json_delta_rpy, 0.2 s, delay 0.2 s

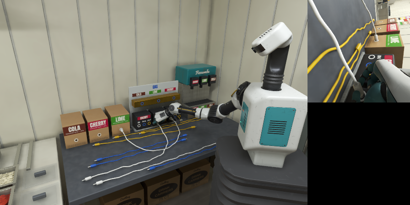R 542 -603 45, 40 -51 -76, 78 62 0, 4, tips 20 32 107, 19 59 108, 7 45 62, -10 44 56, -22 42 51. Base. Camera 298 786 753, 18 -92 -35, -98 -19 0

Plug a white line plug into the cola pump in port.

{"arm": {"position": {"x": 0.2, "y": -0.7, "z": 0.4}, "grip": 0.00}}
